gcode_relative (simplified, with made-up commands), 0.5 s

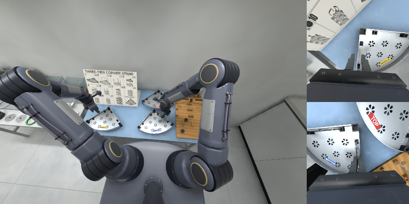R 395 -42 62, 0 0 -100, 82 -57 0, 3. L 391 474 81, 0 0 -100, -70 -71 0, 20. Base. Camera 43 7 785, 55 4 -84, 8 -100 0

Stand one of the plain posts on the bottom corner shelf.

T1 G91 G1 X0.0 Y-0.1 Z1.1 A0.0 B0.0 C0.0 S32.4
